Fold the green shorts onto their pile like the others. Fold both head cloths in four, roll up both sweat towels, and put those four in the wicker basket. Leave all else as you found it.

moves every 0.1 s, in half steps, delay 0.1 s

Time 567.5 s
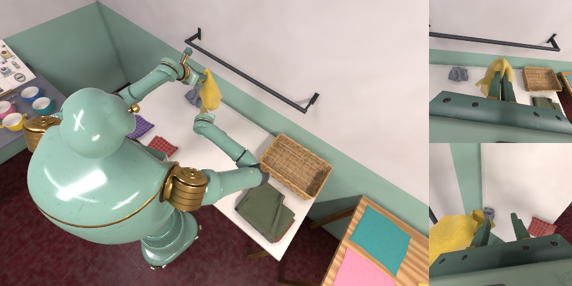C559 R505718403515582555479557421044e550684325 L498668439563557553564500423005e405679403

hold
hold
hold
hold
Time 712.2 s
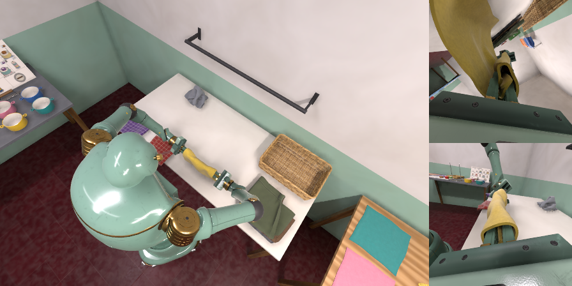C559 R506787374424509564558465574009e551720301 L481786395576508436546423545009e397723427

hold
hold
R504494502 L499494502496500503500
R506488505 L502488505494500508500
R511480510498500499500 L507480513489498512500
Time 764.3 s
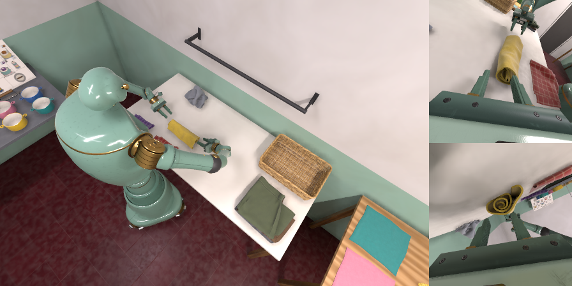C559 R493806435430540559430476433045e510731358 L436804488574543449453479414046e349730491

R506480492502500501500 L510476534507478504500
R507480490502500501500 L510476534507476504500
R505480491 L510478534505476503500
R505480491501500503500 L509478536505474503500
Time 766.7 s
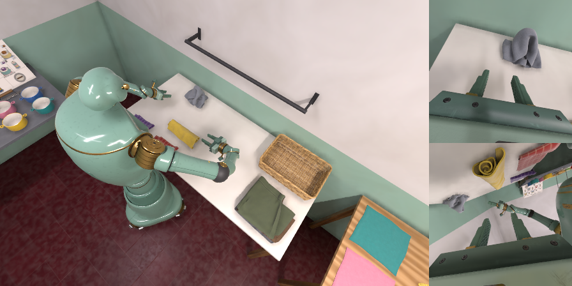C559 R500779425426522563433488426045e517719341 L430794530558558557573495431049e334727491

R503480495506498501500 L476504512504474504500
R503480495506498501500 L476502512504476504500
R503482495 L478502509505480503500
R503486495504500502500 L484502505504484502500
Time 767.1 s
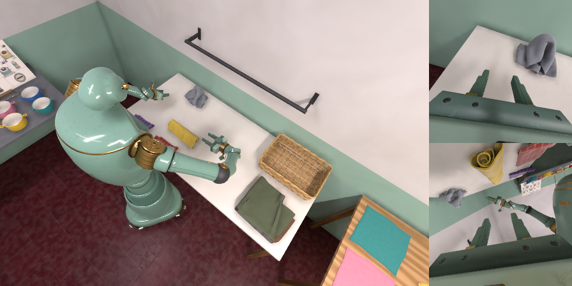C559 R501775424425519563435491425045e517718340 L425795533545558568584499445049e335730489

R501490498504500502500 L489502504504488502500
R500494500 L494500504502492501500
R500496500
L498498499
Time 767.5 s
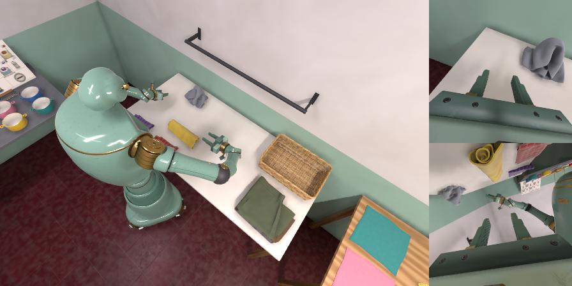C559 R501773424425518563435491425045e517717339 L423795534540557571587500451049e335732488

hold
hold
B500500499
B500500490
B501500474
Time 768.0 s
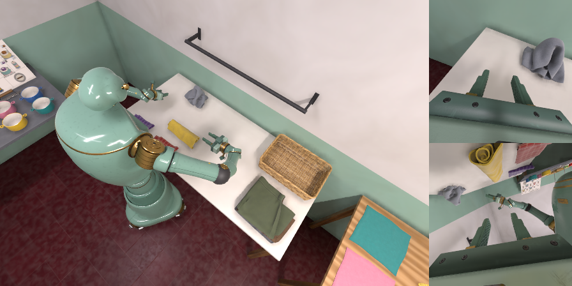C559 R501773423426518564434491426045e517717337 L425795533541557571586500450049e337732489

B502500458
B502500446
B502499440
B502499441
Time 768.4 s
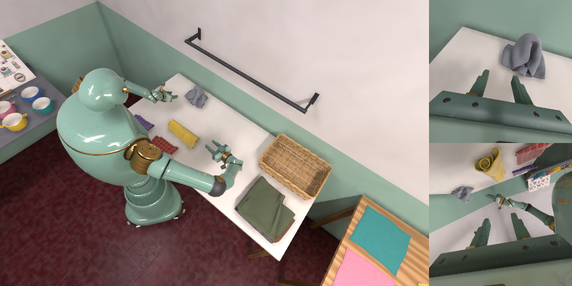C559 R507773409435518574425491435045e512717325 L445795528550557565579500439049e349732494

B502500448
B501500460
B501500478
hold
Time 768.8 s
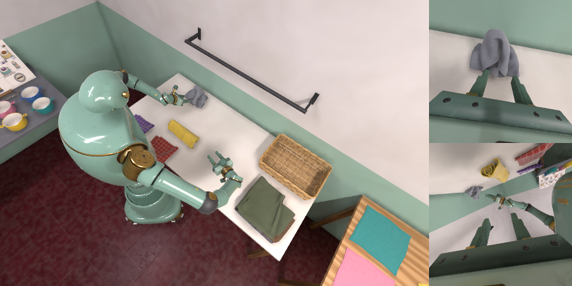C559 R511773392446518582416491447045e502717306 L467795519559557557570500428049e370732501

hold
hold
hold
L493500505
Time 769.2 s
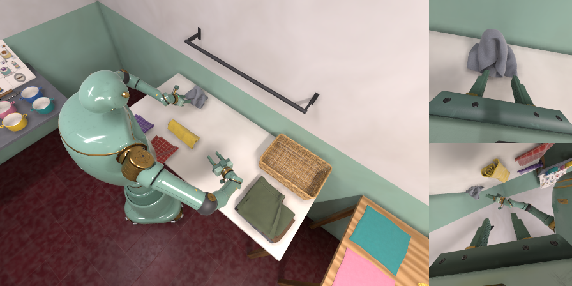C559 R511773392446518582416491447045e502717306 L467795519559557557569500428049e370732501

L487504513499498502497
L478510525499494502500
L471514535499492502500
L470518541496494503500
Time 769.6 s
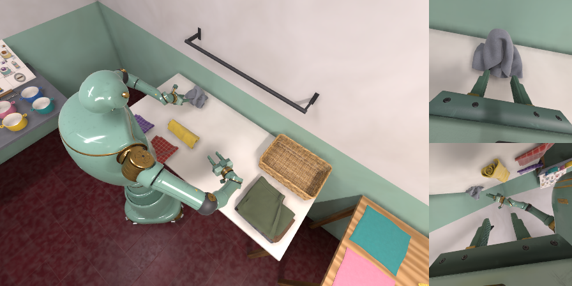C559 R511773392446518582416491447045e502717306 L463797525556558558572500431046e368731501

L474520543496494503495
L477522542498494504500
L481524542498494504500
L485524542496494503500e510496503
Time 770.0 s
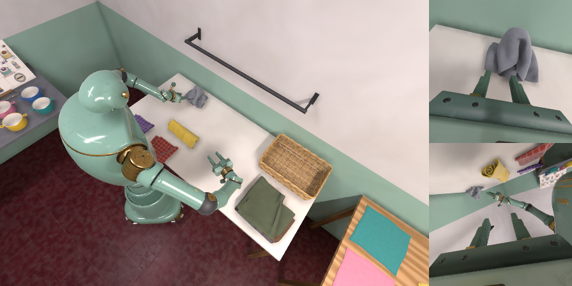C559 R511773392446518582416491447045e502717306 L458803534552561560575500434041e367731501

L489524539496496503500e514496503
L494520530
L497512519499498502497
L498504508
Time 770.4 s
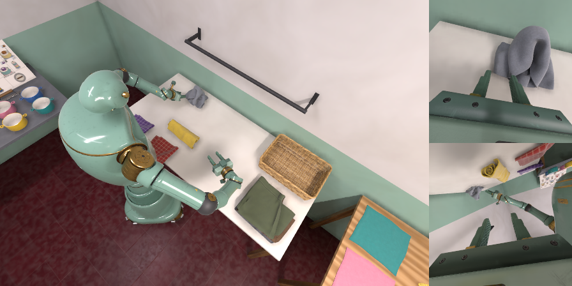C559 R511773392446518582416491447045e502717306 L456807541550563560576500435041e369730501

hold
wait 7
L502500501
hold
L501498498
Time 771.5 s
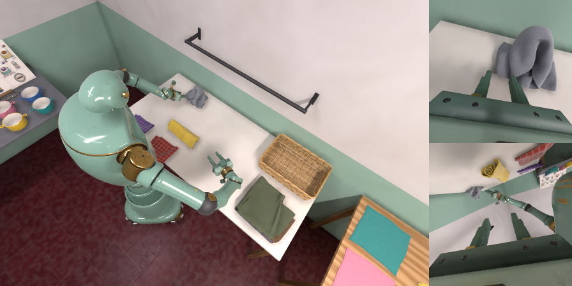C559 R511773392446518582416491447045e502717306 L456807541549563560577501436038e370731501

hold
hold
L501502503
L501504507
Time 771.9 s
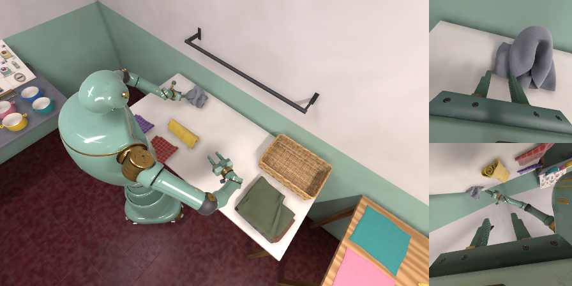C559 R511773392446518582416491447045e502717306 L456807541549563560577501436038e370731501

L505504512498500499500
L508508515
L509512518
L509514518499500502500
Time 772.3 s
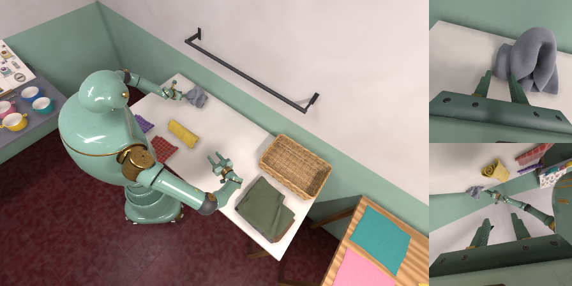C559 R511773392446518582416491447045e502717306 L458809544550563559577500436038e373732500

L510514516
L510514516
L510516516499500502500
L509518513
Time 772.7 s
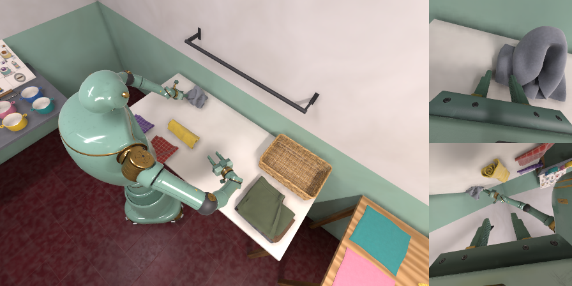C559 R511773392446518582416491447045e502717306 L460813548549564559577500436038e379733499

L508518511497500501500
L508516511
L505510507
L504506502
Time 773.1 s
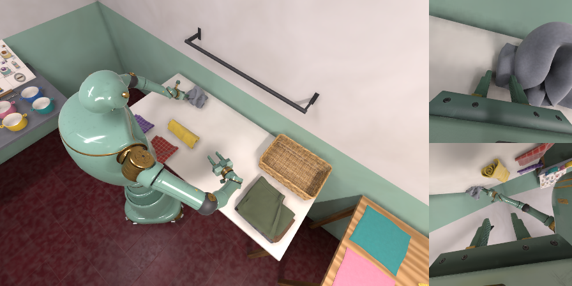C559 R511773392446518582416491447045e502717306 L462817551549565558577500436038e384735496

hold
L500502500
hold
hold
L500502500499500502494
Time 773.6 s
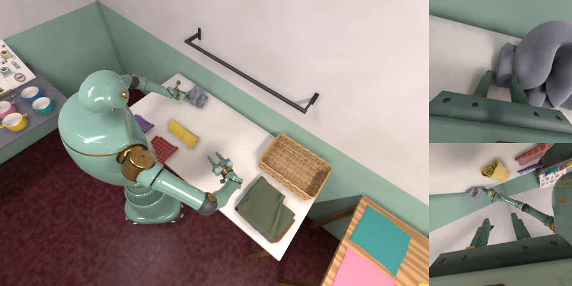C559 R511773392446518582416491447045e502717306 L463817551549565558577500436038e384735496

hold
hold
hold
L498502499500500500495
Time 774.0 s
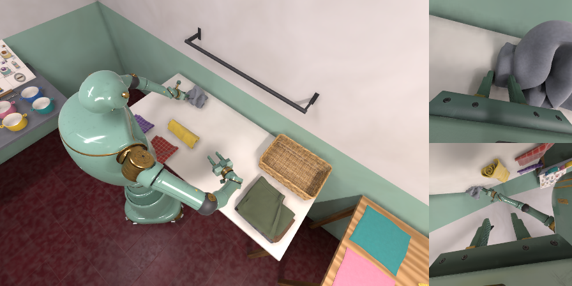C559 R511773392446518582416491447045e502717306 L463817551548566558577500436032e384735496

hold
L500502500
hold
L499502497500500500493
hold
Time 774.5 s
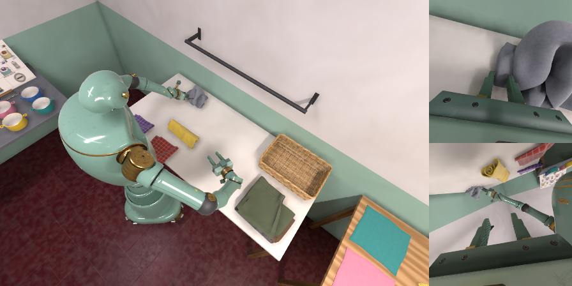C559 R511773392446518582416491447045e502717306 L463817551549565558577500436020e384735496

hold
hold
L501502498499500502495
hold
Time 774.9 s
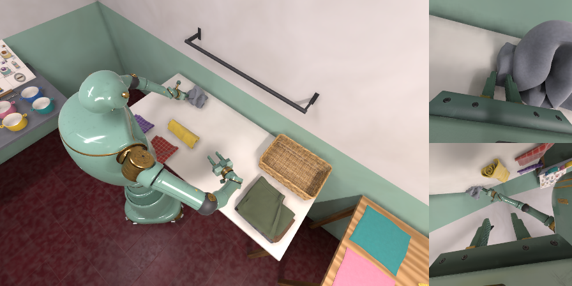C559 R511773392446518582416491447045e502717306 L463817551549566558577500436015e384735496

hold
hold
L500502500500500500494
hold
L499502497
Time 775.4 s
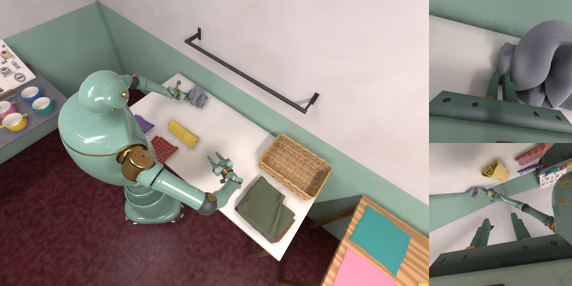C559 R511773392446518582416491447045e502717306 L463817551548566558577500436010e385735496

hold
L498502499500500500497
hold
L501502498
hold
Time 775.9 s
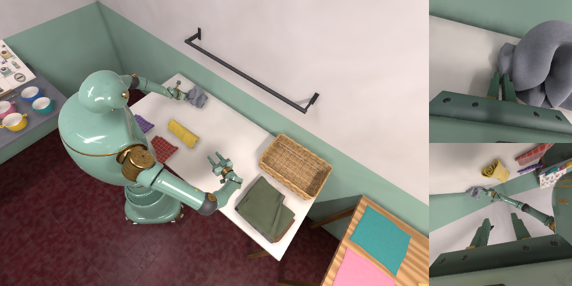C559 R511773392446518582416491447045e502717306 L463817551549565558577500436007e384735496

hold
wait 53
L497498496
L496492494
L491482491
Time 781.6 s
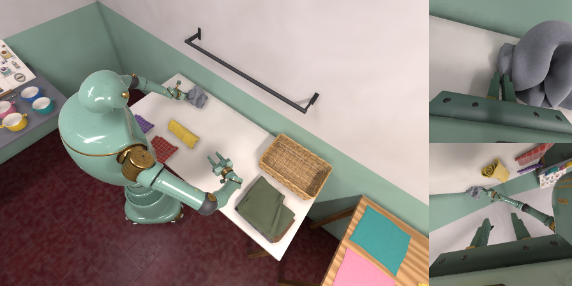C559 R511773392446518582416491447045e502717306 L463816550548565558577500436007e384735496

L486472488
L484462483e463474524
L483456480e461470525
L481452479501500498500e458472521
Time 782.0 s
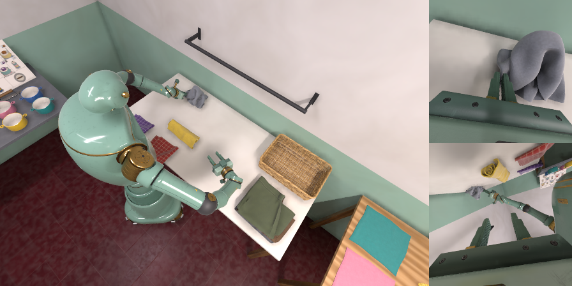C559 R511773392446518582416491447045e502717306 L460808547549565558577500436006e375730501

L480450477
L480450477503500499500
L480450477503500499500
L480450477504500497500
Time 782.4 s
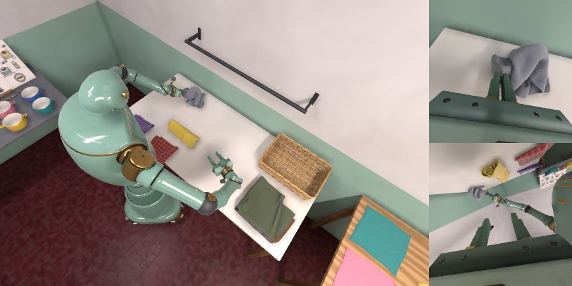C559 R511773392446518582416491447045e502717306 L455797541549564559577500436006e366724505

L480450477
L482448478501500498500
L482448478501502498500
L484450478504502497500
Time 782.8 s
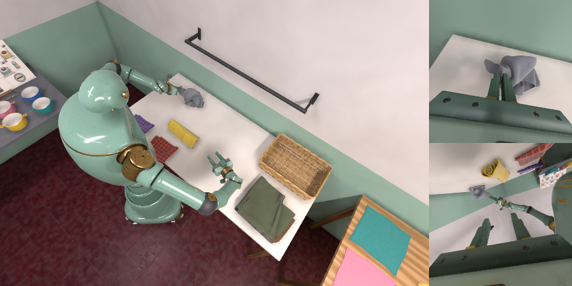C559 R511773392446518582416491447045e502717306 L451787537550563560577500436006e360720506

L487448478504502497500
L487448478502504496500
L486448479502506496500
L486448479504506497500e475466505
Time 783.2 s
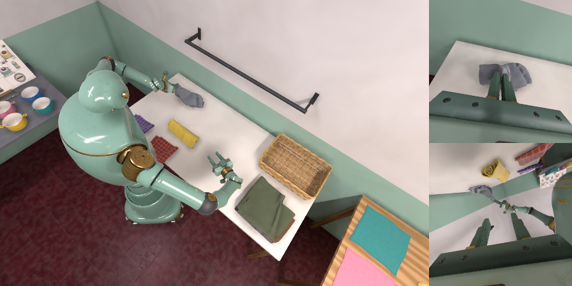C559 R511773392446518582416491447045e502717306 L448776532553560560575500434006e353715507

L487446478504506497500
L487446478504506497500
L487448478504506497500
L488448480504506497500
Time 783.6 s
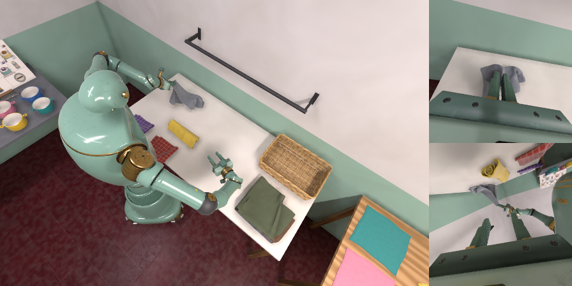C559 R511773392446518582416491447045e502717306 L444763526557557558571500430006e346706508

L489446481502504496500
L489446481503504495500
L488450480504506497500
L490456484504506497500
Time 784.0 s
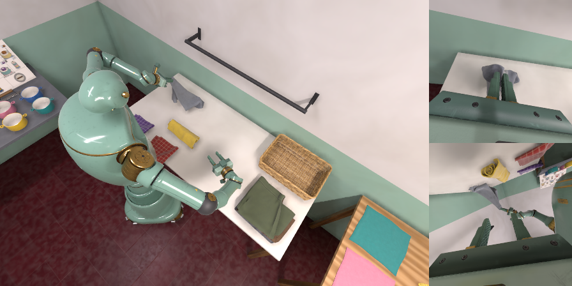C559 R511773392446518582416491447045e502717306 L442751522561555557568500427006e340700507

L493466487
L496476491501502498500
L497484496
hold
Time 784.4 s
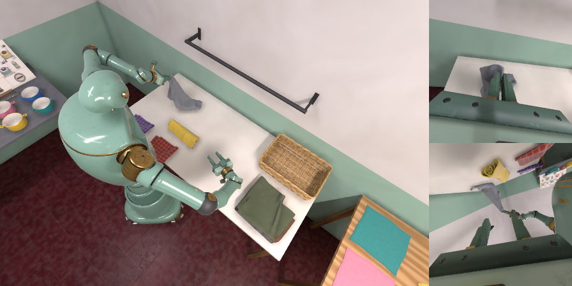C559 R511773392446518582416491447045e502717306 L441745520563553557567500426006e338697507

hold
hold
hold
hold
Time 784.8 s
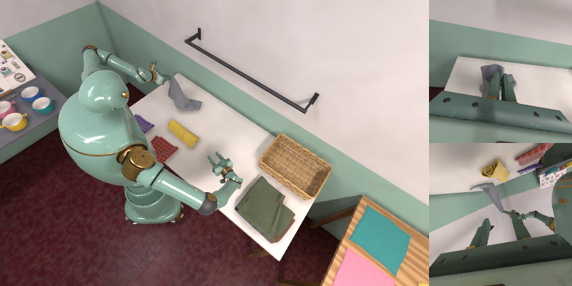C559 R511773392446518582416491447045e502717306 L441745520563553557567500426006e338697507

hold
hold
hold
hold
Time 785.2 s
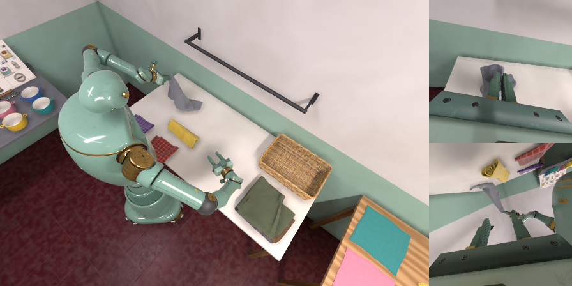C559 R511773392446518582416491447045e502717306 L441745520563553557567500426006e338697507

hold
hold
hold
L501496498501502498500
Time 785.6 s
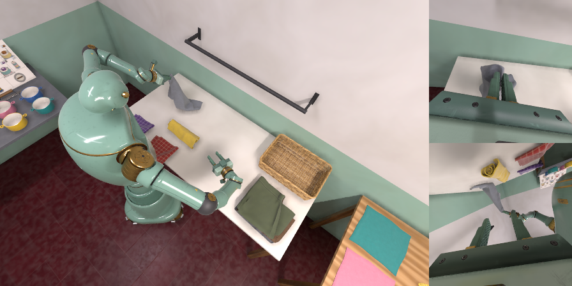C559 R511773392446518582416491447045e502717306 L441745520563553557567500426006e338697507

L506492496
L511486496500502496500
L516482495500504491500
L522476493499506488500
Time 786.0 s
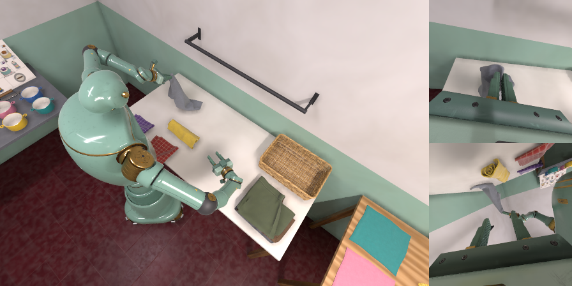C559 R511773392446518582416491447045e502717306 L442743520565551556566498425006e338697507

L527470491498508486500
L530464489497510483500
L537456485499512479500
L540450482500514478500
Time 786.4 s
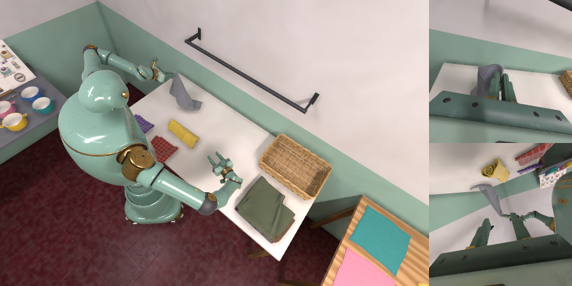C559 R511773392446518582416491447045e502717306 L450735517576542550559489420006e339697507

L543444481498516477500
L544440480498518477500
L541438476499518475500
L540438473499518475500
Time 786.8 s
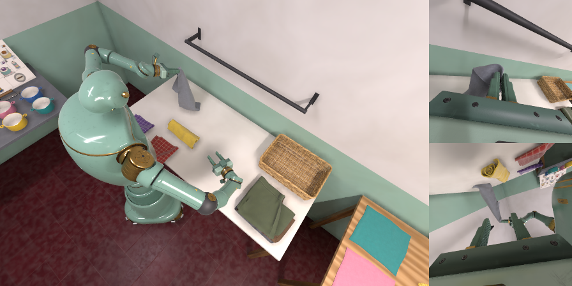C559 R511773392446518582416491447045e502717306 L459722512588528539546478414006e341698508

L539438472500520478500
L535438471501520480500
L531438469501520480500e515494505
L530440468501522480500e511496505
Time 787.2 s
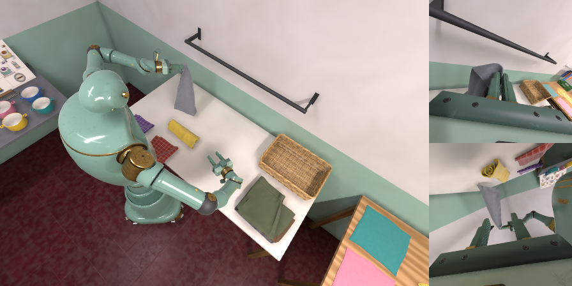C559 R511773392446518582416491447045e502717306 L467709506596514525528473408006e344698509

L528440467501522480500e513504505
L526442466501522480500e518504505
L523442464502522483500e521504504
L521444463504522484500e518502505
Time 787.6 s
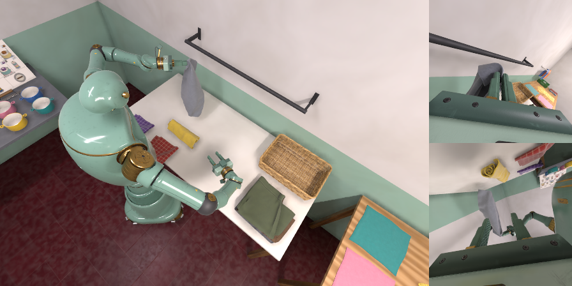C559 R511773392446518582416491447045e502717306 L473696498600500509509471405006e348699510

L517446462504522484500e518502505
L514448463505522487500
L512450463504522488500
L511450461504522488500
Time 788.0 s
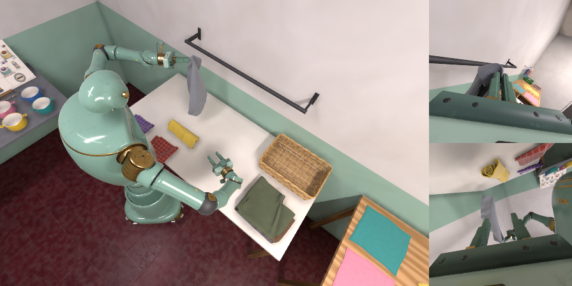C559 R511773392446518582416491447045e502717306 L477684490599490492490474404006e352698511

L509454460505522489500
L506458461507522490500
L504460462506522492500
L501462462506522492500
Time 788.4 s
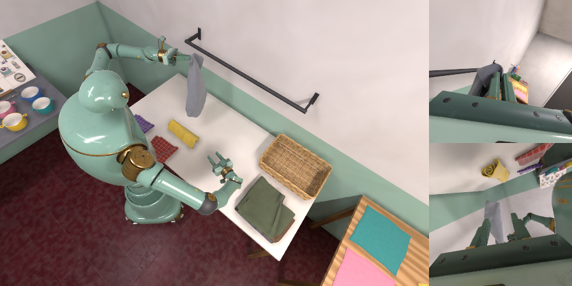C559 R511773392446518582416491447045e502717306 L478676482596485477474479406006e355697512

L501464462508522493500
L499468462509520496500
L498472463508520497500
L496474464510520498500
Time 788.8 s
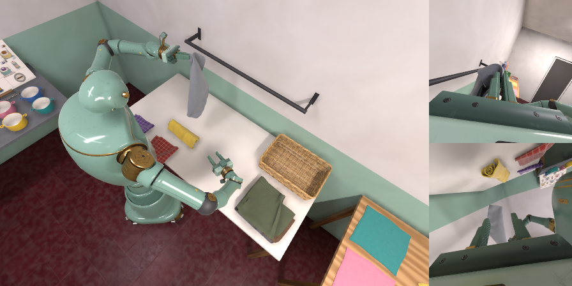C559 R511773392446518582416491447045e502717306 L479668473590483459457487411006e360690513

L496476464510520498500
L495480466510520498500
L492484467511518501500
L491486469513518502500
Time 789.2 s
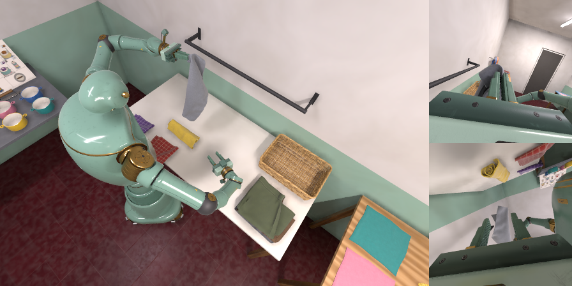C559 R511773392446518582416491447045e502717306 L478664466583486447446493416006e362685513

L491486469512518504500
L492490471512516504500
L491492473512516504500
L490496475513516505500
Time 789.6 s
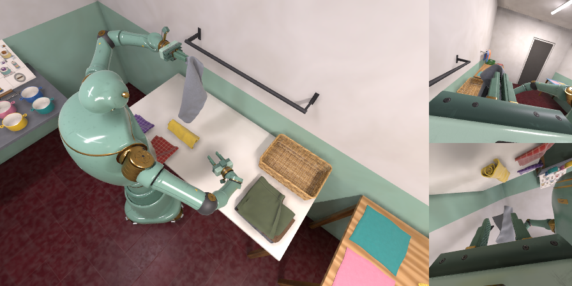C559 R511773392446518582416491447045e502717306 L476662459575494434434500425006e365677513

L489496477512514506500
L488498478512514506500
L490502479514512507500
L491504482515512510500
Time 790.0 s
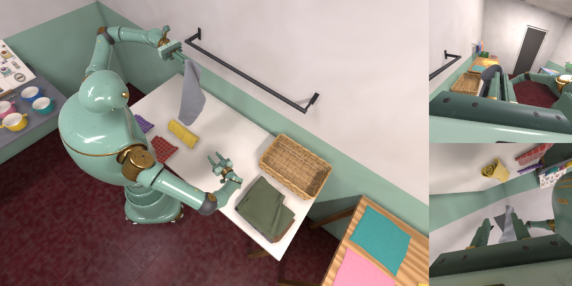C559 R511773392446518582416491447045e502717306 L474662454568505427427504432006e367672512

L489504486515512510500
L488504487513510509500
L488506487513508509500
L488508489514508512500
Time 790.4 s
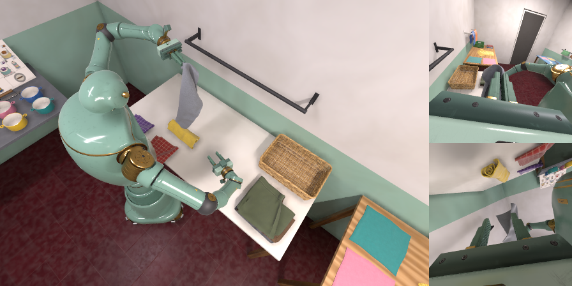C559 R511773392446518582416491447045e502717306 L471663451561518423421505438006e368667511

L488508492516508513500
L489508495516506513500
L490508497513506513500
L490508497513506513500
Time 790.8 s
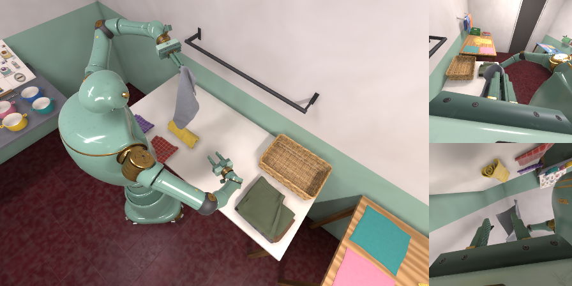C559 R511773392446518582416491447045e502717306 L469666450555533423418504443006e369661509

L491510500514504512500
L491508500514502512500
L490506502512502511500
L492504503511500510500
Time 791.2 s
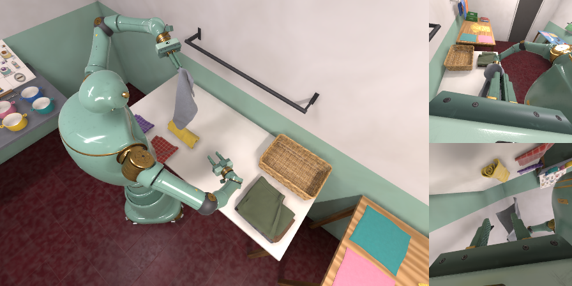C559 R511773392446518582416491447045e502717306 L467668450550545426416502445006e370657507

L494504504509500509500
L495504502505500507500
L496502500504500504500
L496500500504500504500
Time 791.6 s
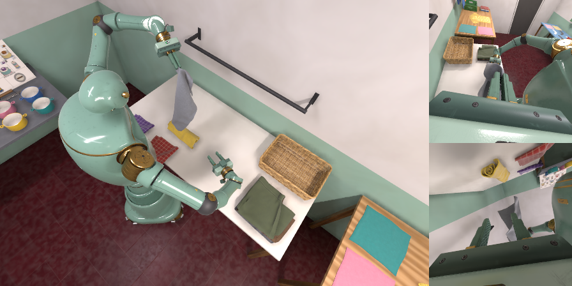C559 R511773392446518582416491447045e502717306 L466669451547552429417501445006e370654506

L497500501
hold
hold
hold
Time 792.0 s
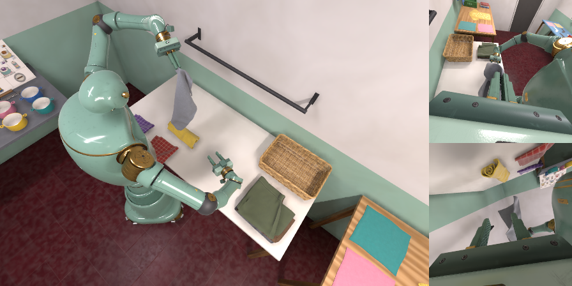C559 R511773392446518582416491447045e502717306 L466669451547553429417500445006e371654506

hold
B500499500
B499495502
B498488506
